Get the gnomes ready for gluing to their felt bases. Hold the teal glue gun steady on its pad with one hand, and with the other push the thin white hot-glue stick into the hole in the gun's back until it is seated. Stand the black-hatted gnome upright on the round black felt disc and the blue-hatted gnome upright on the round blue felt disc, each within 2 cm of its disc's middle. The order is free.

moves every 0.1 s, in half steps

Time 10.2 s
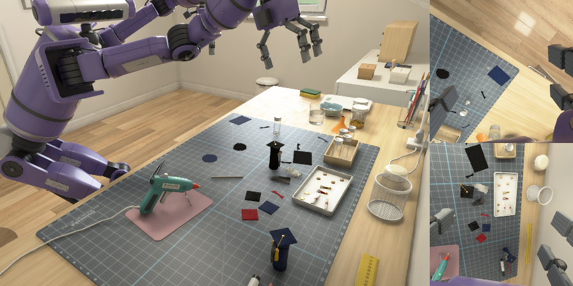C527 R553544454531594485568467435128e475535499 L494553560500600500482500598128e441510624

R570600634495424520500e506532497
R550604629500428521500e504528493
R530588609504440517500e502522489
R517550576507456507500e501516487
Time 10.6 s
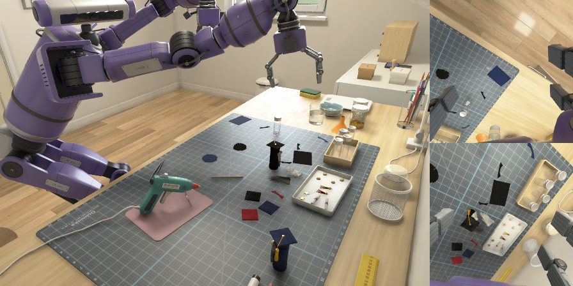C527 R564566482519598495596480479128e476540498 L494554560500600500482500598128e442511623

R513508545508472497500e501506484
R512482525508482491500e502498480
R512470516507488490500e499496480
R512466514507490490500e498494479
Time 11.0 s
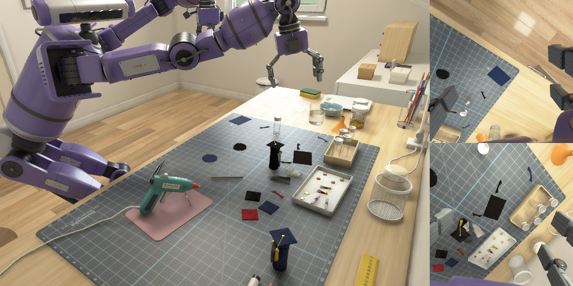C527 R566565489522598501597478493128e476540494 L493553560500600500482500598128e441511624

R508466512505492491500e498492482
R502472513504492493500e501492482
R501480514504490496500e498494482 Le500500500
R498488514504490498500e499496480
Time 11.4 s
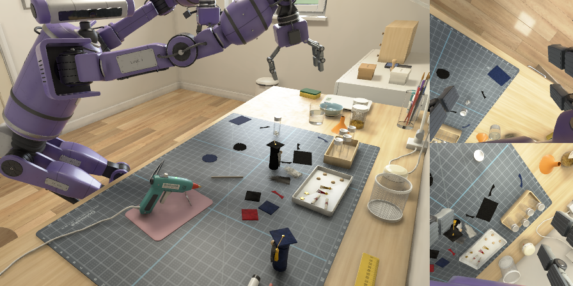C527 R566559492526596505596474498128e475538490 L493553560500600500482500598128e441510624

R495498514504492501500e500498479
R496494513504492501500e496492483
R489502512504492504500e498492485
R488506510503494506500e496498483
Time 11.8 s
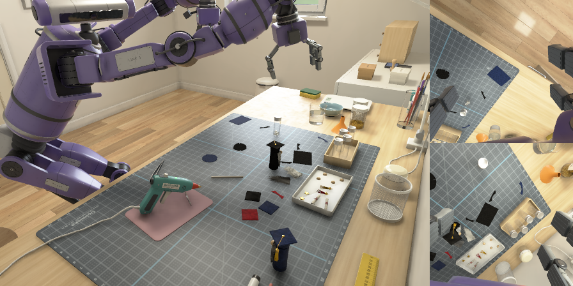C527 R565559495524597509597476504128e475537487 L493553560500600500482500598128e441511623

R488512508502494507500e496498480
R486518506503494508500e498498479
R483518504505496510500e498500485
R482520502505496510500e501500484
